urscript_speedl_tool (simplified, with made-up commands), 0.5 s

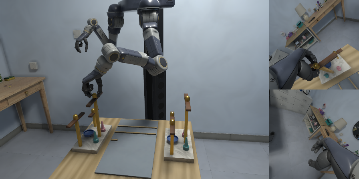R -418 211 1530, 0 100 1, -84 0 -54, 30, tips 15 24 125, 24 70 126, 7 69 125, -10 40 66, -21 39 59. L -219 341 890, 0 100 -1, 98 0 -22, 27, tips 15 -26 124, 24 -68 125, 6 -68 125, -10 -41 63, -22 -40 57. Base. Camera 605, -2 34 94, 100 5 0

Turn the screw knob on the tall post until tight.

right: speedl(in_tool([-0.001, 0.000, 0.000, 0.00, 0.00, 0.00]), a=5)
right: rq_move(174)
right: set_thumb([0.000, 0.000, 0.000])
right: set_index([0.000, 0.000, 0.000])
right: set_middle([0.000, 0.000, 0.000])
right: set_ring([0.000, 0.000, 0.000])
right: set_little([0.000, 0.000, 0.000])
left: speedl(in_tool([0.000, 0.000, -0.001, 0.00, 0.01, -1.95]), a=5)
left: rq_move(180)
left: set_thumb([0.000, 0.000, 0.000])
left: set_index([0.000, 0.000, 0.000])
left: set_middle([0.000, 0.000, 0.000])
left: set_ring([0.000, 0.000, 0.004])
left: set_little([0.000, 0.001, 0.005])
set_base([0.000, 0.000, 0.000])
